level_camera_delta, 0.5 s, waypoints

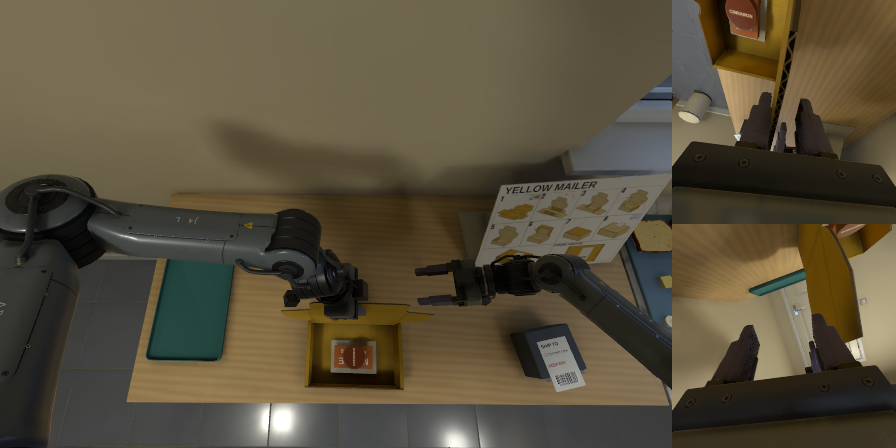R 203 746 132, -93 37 -3, -3 -15 -99, 60. L 47 675 86, 37 92 -9, 3 8 100, 29. Base. Head 0 69. Camera 1763, 0 93 36, 100 0 0

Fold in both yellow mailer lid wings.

R501500501500500500500 L500502500500500500471 B500500500 E501500
